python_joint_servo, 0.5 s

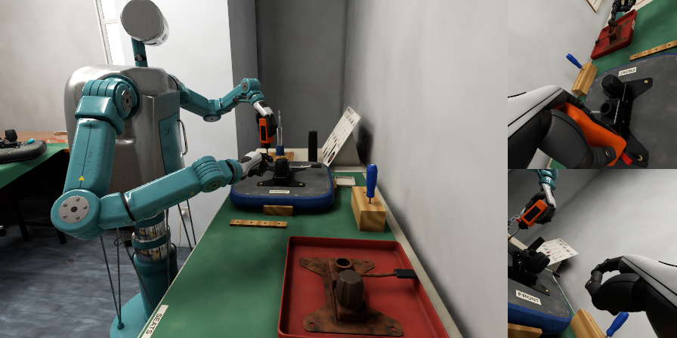R joints 2 44 -7 123 84 -32 -40, 457 -174 187, 45 49 -74, 50 55 67, 0, tips 33 78 94, 29 110 121, 5 40 64. L joints 42 56 -22 118 77 -79 -10, 461 255 233, 4 1 -100, -63 77 -2, 35, tips 21 -22 124, 19 -73 125, 4 -71 125. Torso joints 300. Base. Camera 478 -994 492, -6 95 -32, 100 5 -5
right.servo_j([0.033, 0.760, -0.118, 2.140, 1.459, -0.558, -0.692])
right.gripper.move(0.000)
right.move_thumb(0.033, 0.078, 0.094)
right.move_index(0.029, 0.110, 0.121)
right.move_middle(0.005, 0.040, 0.064)
left.servo_j([0.733, 0.986, -0.387, 2.063, 1.340, -1.375, -0.181])
left.gripper.move(0.035)
left.move_thumb(0.021, -0.022, 0.124)
left.move_index(0.019, -0.073, 0.125)
left.move_middle(0.004, -0.071, 0.125)
torso.move(0.300)
base.move(0.000, 0.000, 0.000)

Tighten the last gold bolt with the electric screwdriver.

right.servo_j([0.034, 0.759, -0.119, 2.140, 1.458, -0.558, -0.691])
left.servo_j([0.711, 0.995, -0.386, 2.142, 1.204, -1.372, 0.058])
left.gripper.move(0.021)
left.move_thumb(0.006, -0.052, 0.114)
left.move_index(0.020, -0.049, 0.119)
left.move_middle(0.004, -0.068, 0.124)
